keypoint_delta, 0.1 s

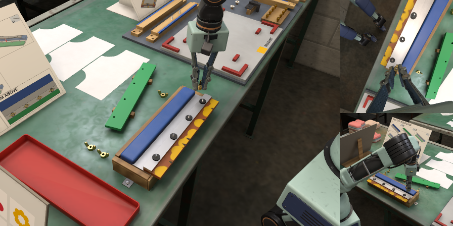R 119 577 717, 0 100 -1, -99 0 -16, 14. Base. Camera 1520, 4 70 71, 100 -5 0

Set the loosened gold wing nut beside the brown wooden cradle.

R482498528485500490513500511 B500500500
